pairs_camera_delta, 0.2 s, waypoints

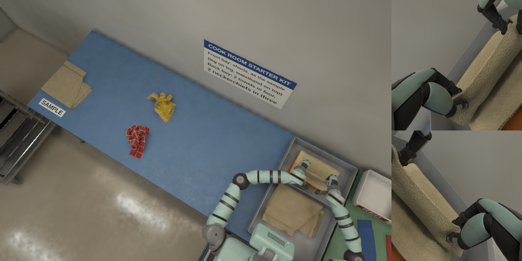R 747 283 1595, 12 18 98, 43 -90 12, 1, tips 9 26 104, 17 38 104, 3 42 107. L 615 207 1625, 12 18 98, -65 76 -6, 0, tips 14 -29 104, 19 -42 105, 3 -41 107. Base. Camera 1707, -2 -34 -94

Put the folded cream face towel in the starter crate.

R: position x=-5 y=+12 z=+7 rotation rx=+2.7 ry=+1.4 rz=-0.6 grip=-1 thumb thumb_x=+8 thumb_y=+36 thumb_z=-18 index index_x=-3 index_y=-22 index_z=-13 middle middle_x=+3 middle_y=-17 middle_z=-10 | L: position x=-5 y=+12 z=+8 rotation rx=+2.8 ry=+1.4 rz=-0.6 thumb thumb_x=+4 thumb_y=-34 thumb_z=-18 index index_x=-5 index_y=+25 index_z=-15 middle middle_x=+3 middle_y=+15 middle_z=-10 | base forward=+0 left=+0 turn_left=+0.0
